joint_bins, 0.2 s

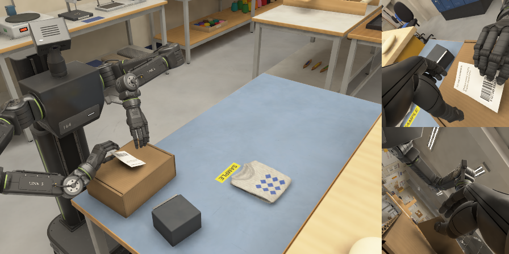R joints 91 58 -117 114 31 51 31, 393 -45 154, 4 92 -39, -21 39 90, 17, tips 13 23 104, 18 53 105, 3 53 106, -10 53 102, -23 55 92. L joints 111 36 -94 123 78 -69 66, 444 21 191, -4 -2 -100, -89 45 2, 68, tips 12 1 104, 18 -80 105, 3 -80 105, -11 -80 102, -23 -81 89. Torso joints 618. Base. Camera 1257 -591 882, -56 63 -55, 77 64 -4

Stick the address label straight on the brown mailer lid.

126 128 127 126 127 130 127 53 128 128 128 128 128 128 128 128 128 128 128 128 128 128 128 128 128 128 128 128 128 128 216 128 128 128 128 128 128 128 128 128 128 128 128 128 128 128 128 128 128 128
